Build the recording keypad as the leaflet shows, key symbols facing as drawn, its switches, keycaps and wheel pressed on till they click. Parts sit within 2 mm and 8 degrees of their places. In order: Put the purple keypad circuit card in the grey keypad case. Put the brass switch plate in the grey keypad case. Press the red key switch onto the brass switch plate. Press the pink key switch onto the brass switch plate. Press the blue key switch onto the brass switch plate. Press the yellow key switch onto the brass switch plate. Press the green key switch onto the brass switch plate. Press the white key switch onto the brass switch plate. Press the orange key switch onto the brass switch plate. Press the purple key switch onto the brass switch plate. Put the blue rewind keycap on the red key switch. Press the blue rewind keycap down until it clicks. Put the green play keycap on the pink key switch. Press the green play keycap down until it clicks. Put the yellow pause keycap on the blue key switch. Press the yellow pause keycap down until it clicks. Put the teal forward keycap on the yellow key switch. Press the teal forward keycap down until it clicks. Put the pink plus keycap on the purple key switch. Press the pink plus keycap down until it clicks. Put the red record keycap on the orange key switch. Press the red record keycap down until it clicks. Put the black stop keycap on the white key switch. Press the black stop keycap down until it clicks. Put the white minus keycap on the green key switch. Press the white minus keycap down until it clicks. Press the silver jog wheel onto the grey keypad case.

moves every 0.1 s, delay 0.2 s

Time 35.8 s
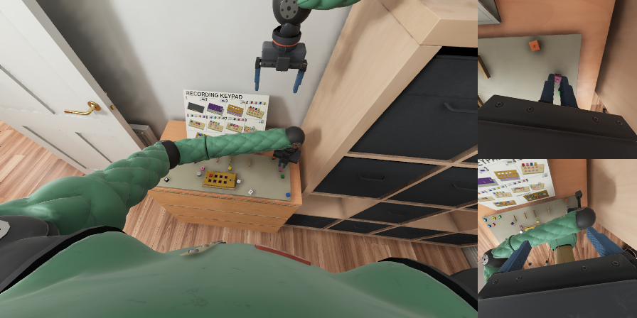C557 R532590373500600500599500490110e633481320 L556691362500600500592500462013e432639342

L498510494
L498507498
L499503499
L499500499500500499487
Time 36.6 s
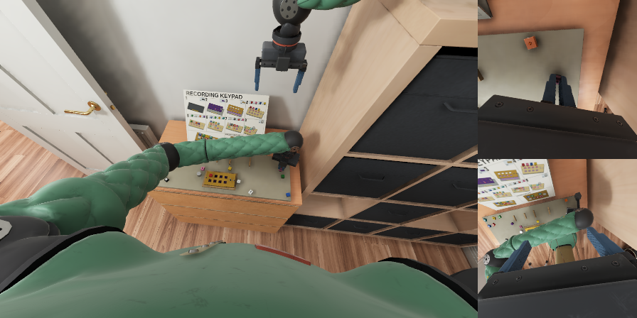C557 R532590373500600500599500490110e633481320 L556695361500600500592500460004e431641341

L499493500
L497485500
L490479498500499500500
L480478496500498500500e483493505
L462479495500496500500e466493501
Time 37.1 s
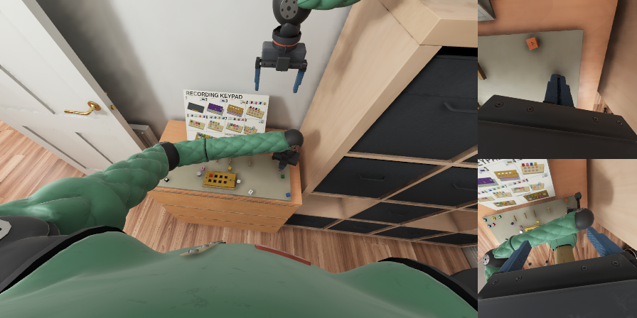C557 R532590373500600500599500490110e633481320 L555691361500600500592500460004e429639342

L446481494500495500500e451494495
L436485492500494500500e443495489
L435490491499494501500e442495486
L438495491499493501500e445494483
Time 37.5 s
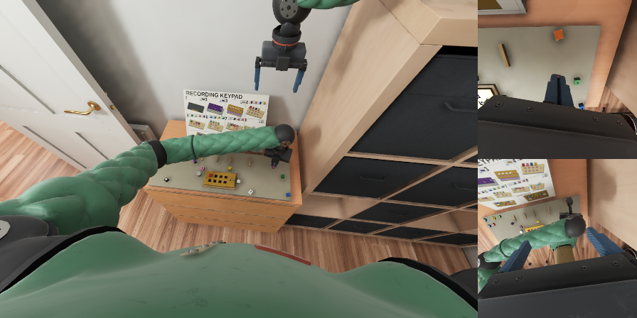C557 R532590373500600500599500490110e633481320 L538683359501600501594499465004e410637340

L439497492500493501500e444492480
L438500492500494500500e443490477
L438502492500494500500e443489475
L438503492500494500500e445487474
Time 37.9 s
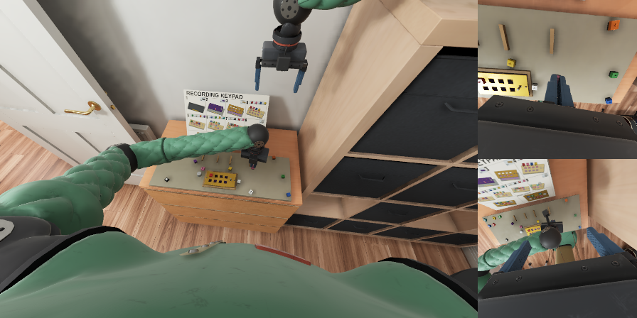C557 R532590373500600500599500490110e634481320 L513682356500600501597500475004e386634331

L439505492500494500500e447485472
L444507493499494501500e453484473
L450508493499494501500
L466509495500496500500
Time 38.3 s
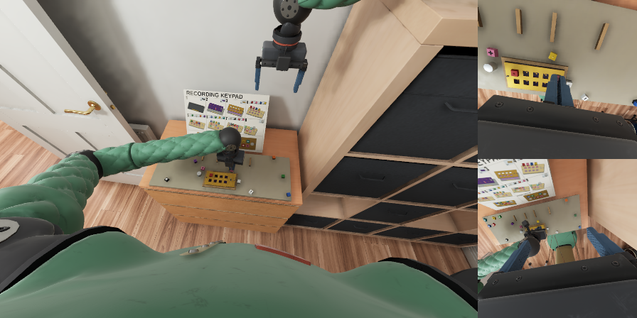C557 R532590373500600500599500490110e634481320 L488683353501600500599500483004e364627320

L479509497
L490509498
L497508499
L500506499
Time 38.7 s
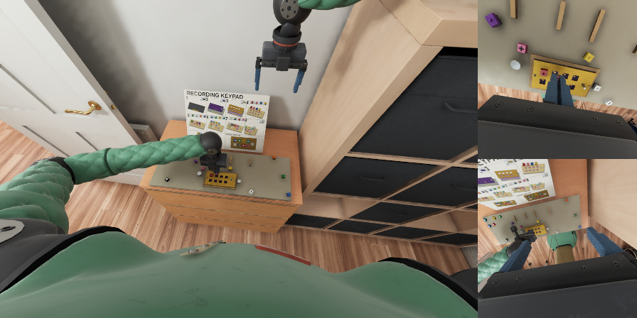C557 R533590374500600500599500490110e635482320 L475688352501600500599499488004e355625313

L501503499
hold
hold
hold
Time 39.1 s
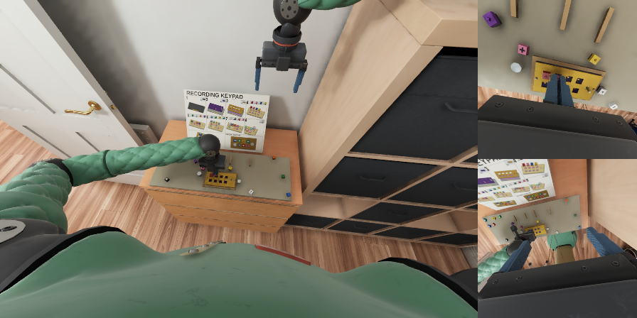C557 R532590374500600500599500490110e634482320 L475690352500600500599500487004e355625312

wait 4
L502499499
L503499499
hold
hold
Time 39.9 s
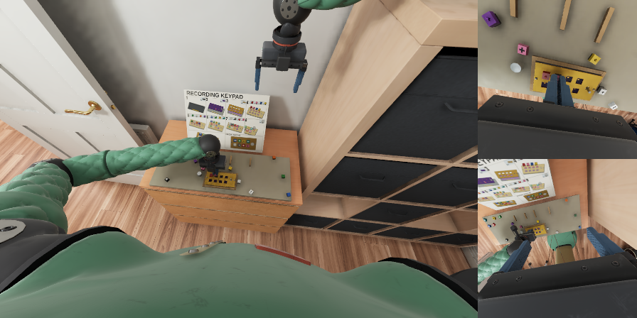C557 R532590374500600500599500490110e634482320 L475690352500600500599500487004e356625313

hold
L501499498
L500500498500499501500
L500500498
hold
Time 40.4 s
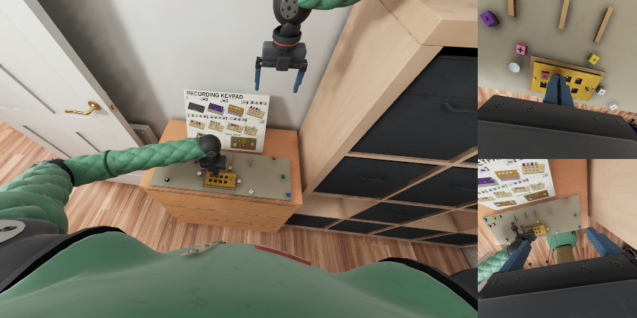C557 R532590374500600500599500490110e634482320 L475691352500600500599500488004e356626313

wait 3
L501499499
L501500499
L501502498
L501503498
L501502499
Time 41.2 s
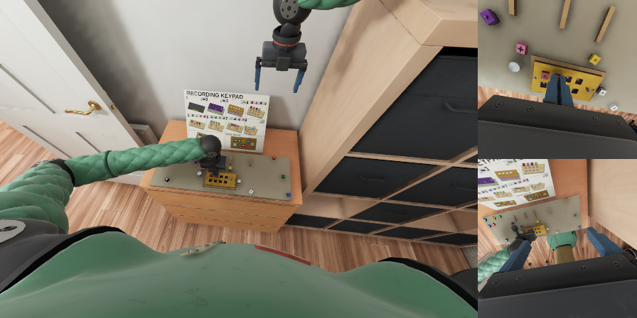C557 R532590374500600500599500490110e634482320 L475691352500600500599500488004e356626312

hold
hold
hold
L501500500
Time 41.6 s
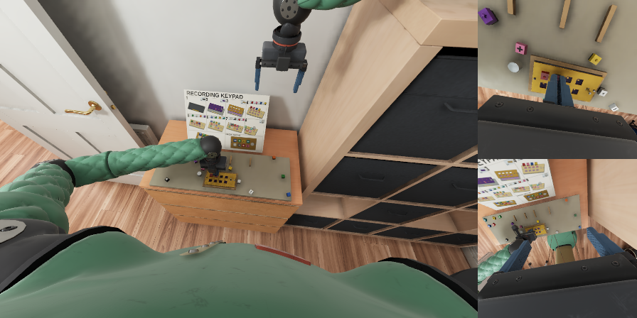C557 R532590374500600500599500490110e634482321 L475692352500600500599500488004e356626312

L500502500
L500505499
L500507499
L500508499
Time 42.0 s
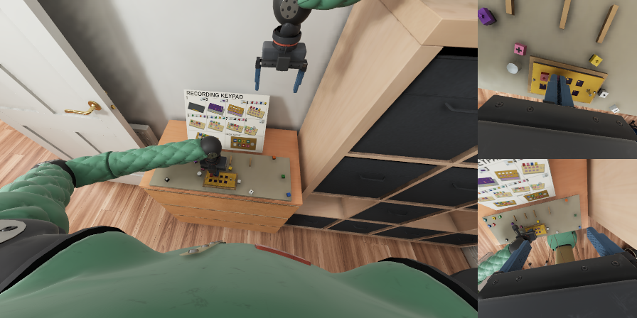C557 R532590374500600500599500490110e634481320 L475693352500600500599500488004e356627312

hold
hold
L500503499500500500510
L500500499500500499509
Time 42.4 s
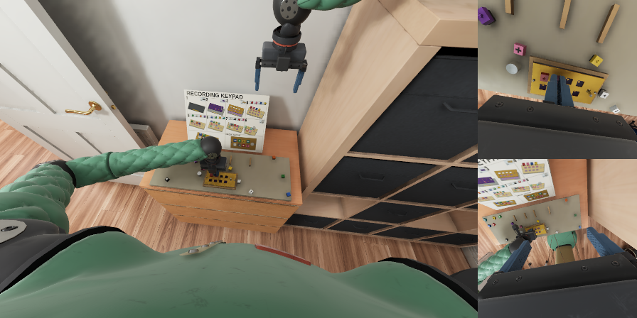C557 R532590374500600500599500490110e634482321 L475694352500600500599500488004e356627313

hold
L500499499501500500500
hold
hold
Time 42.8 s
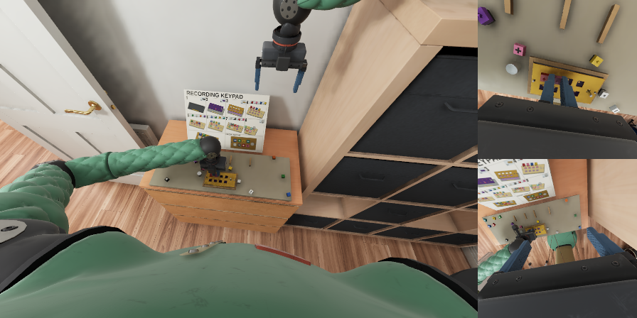C557 R532590374500600500599500490110e634482320 L475693352501600499599499488013e356627312

L501494499
L502489499
L510487497
L521488493500498500500e517507513
